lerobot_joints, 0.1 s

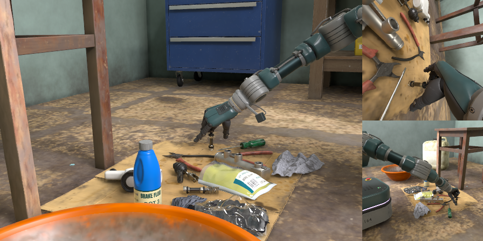R joints 56 47 -91 65 21 -20 25, 664 -330 51, 32 -43 -84, 82 57 2, 68, tips 15 -10 124, 15 102 125, 6 44 74, -10 40 66, -21 39 59. Torso joints 34. Camera 494 936 424, 21 -95 -24, -98 -21 -2
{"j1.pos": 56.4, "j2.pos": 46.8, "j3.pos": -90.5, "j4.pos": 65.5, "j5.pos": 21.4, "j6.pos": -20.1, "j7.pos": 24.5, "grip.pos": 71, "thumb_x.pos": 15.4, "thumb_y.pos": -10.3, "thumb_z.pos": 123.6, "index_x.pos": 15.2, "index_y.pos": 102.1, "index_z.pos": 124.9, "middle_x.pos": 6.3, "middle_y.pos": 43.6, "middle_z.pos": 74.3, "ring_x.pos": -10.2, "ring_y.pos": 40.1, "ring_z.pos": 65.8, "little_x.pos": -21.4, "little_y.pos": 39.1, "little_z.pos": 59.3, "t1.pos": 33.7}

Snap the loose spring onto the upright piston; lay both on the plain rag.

{"j1.pos": 59.1, "j2.pos": 48.9, "j3.pos": -91.8, "j4.pos": 69.6, "j5.pos": 23.8, "j6.pos": -22.4, "j7.pos": 23.4, "grip.pos": 52, "thumb_x.pos": 15.4, "thumb_y.pos": 3.2, "thumb_z.pos": 124.2, "index_x.pos": 15.2, "index_y.pos": 91.1, "index_z.pos": 125.6, "middle_x.pos": 6.3, "middle_y.pos": 43.6, "middle_z.pos": 74.4, "ring_x.pos": -10.2, "ring_y.pos": 40.2, "ring_z.pos": 65.7, "little_x.pos": -21.0, "little_y.pos": 39.1, "little_z.pos": 59.3, "t1.pos": 33.8}
